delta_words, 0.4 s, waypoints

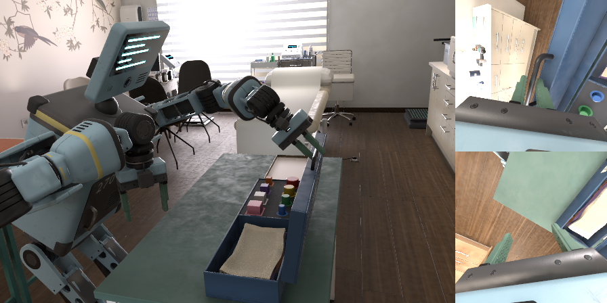R -225 425 854, 0 100 0, 89 0 46, 81. L 225 367 1025, 67 71 -21, -67 71 22, 20. Base. Camera 654, -2 32 95, 100 7 0

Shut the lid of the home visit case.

R tipaway 0 L right 0 close 8
